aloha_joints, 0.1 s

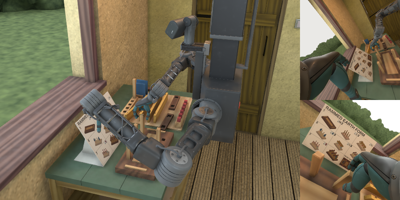R joints 91 58 -108 136 40 -76 92, 437 -168 169, 0 0 -100, 100 -6 0, 49, tips 15 14 124, 23 78 125, 7 78 125, -10 40 62. L joints 96 85 -74 107 128 -68 -37, 470 328 433, 13 -23 -96, -48 84 -26, 96, tips 15 12 123, 21 -106 124, 4 -106 125, -13 -107 122. Torso joints 397. Base. Camera -53 1332 1104, 25 -85 -46, -96 -28 0
[1.674, 1.490, -1.289, 1.874, 2.233, -1.187, -0.648, 1.00, 0.015, 0.012, 0.123, 0.021, -0.106, 0.124, 0.004, -0.106, 0.125, -0.013, -0.107, 0.122, 1.584, 1.011, -1.881, 2.372, 0.692, -1.325, 1.605, 0.51, 0.015, 0.014, 0.124, 0.023, 0.078, 0.125, 0.007, 0.078, 0.125, -0.010, 0.040, 0.062, 0.397, 0.000, 0.000, 0.000]

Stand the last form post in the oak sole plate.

[1.674, 1.491, -1.289, 1.874, 2.233, -1.187, -0.648, 1.00, 0.015, 0.012, 0.123, 0.021, -0.106, 0.124, 0.004, -0.106, 0.125, -0.013, -0.107, 0.122, 1.584, 1.011, -1.881, 2.372, 0.692, -1.326, 1.605, 0.51, 0.015, 0.014, 0.124, 0.023, 0.079, 0.125, 0.007, 0.079, 0.125, -0.010, 0.041, 0.065, 0.397, 0.000, 0.000, 0.000]
